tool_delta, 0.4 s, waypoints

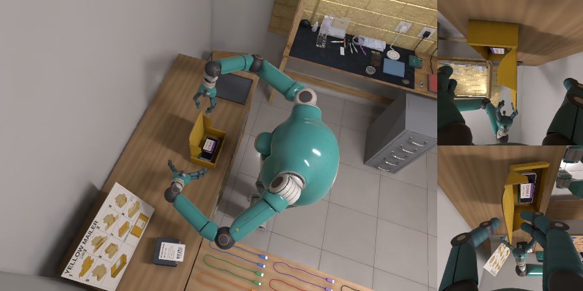R -32 1205 859, -17 95 -25, 93 7 -36, 34, tips 0 -26 145, 12 25 146, -12 25 147. L -105 1350 599, 24 49 84, -96 0 27, 126, tips 0 95 131, 12 -94 133, -12 -94 133. Base. Camera 1510, 3 88 47, 100 -4 0

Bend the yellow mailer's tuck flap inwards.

R437505530499531496499t500500500i500500500m500500500 L520486517501501501500t500500500i500500500m500499500 B500500500
